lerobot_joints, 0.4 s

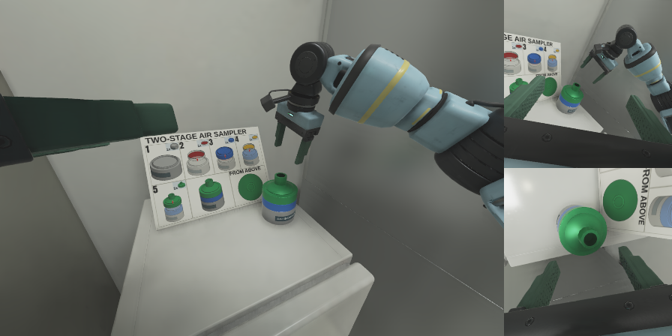R joints 148 35 -85 73 94 -100 115, 629 -251 1098, 29 1 -96, 93 24 28, 80. L joints 107 12 -20 142 -131 100 53, 409 44 1215, 70 -71 -7, -68 -70 22, 110. Torso joints 312. Base. Camera 232 -27 1246, 87 -26 -41, -29 -96 0
{"right_j1.pos": 147.7, "right_j2.pos": 34.9, "right_j3.pos": -85.2, "right_j4.pos": 73.1, "right_j5.pos": 93.6, "right_j6.pos": -100.4, "right_j7.pos": 114.6, "right_grip.pos": 73, "left_j1.pos": 107.1, "left_j2.pos": 11.9, "left_j3.pos": -20.3, "left_j4.pos": 141.8, "left_j5.pos": -131.3, "left_j6.pos": 99.5, "left_j7.pos": 53.4, "left_grip.pos": 100, "t1.pos": 311.7, "forward.pos": 0.0, "left.pos": 0.0, "turn_left.pos": 0.0}

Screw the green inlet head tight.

{"done": true}
